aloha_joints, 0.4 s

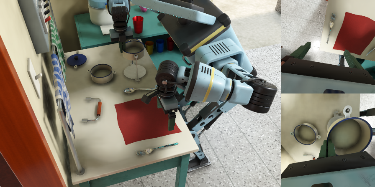R joints 149 34 -96 114 -67 89 -9, 433 -118 296, 0 1 -100, -100 5 0, 3. L joints 26 109 27 113 116 -99 31, 395 431 344, 0 0 -100, 0 -100 0, 110. Torso joints 310. Base. Camera 662 1095 1145, -18 -70 -69, -96 28 -3
[0.459, 1.909, 0.469, 1.968, 2.016, -1.732, 0.535, 1.00, 2.599, 0.598, -1.671, 1.990, -1.174, 1.558, -0.150, 0.03, 0.310, 0.000, 0.000, 0.000]

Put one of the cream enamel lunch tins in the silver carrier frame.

[0.459, 1.908, 0.469, 1.968, 2.016, -1.732, 0.536, 1.00, 2.583, 0.600, -1.679, 2.001, -1.192, 1.545, -0.144, 0.00, 0.310, 0.000, 0.000, 0.000]
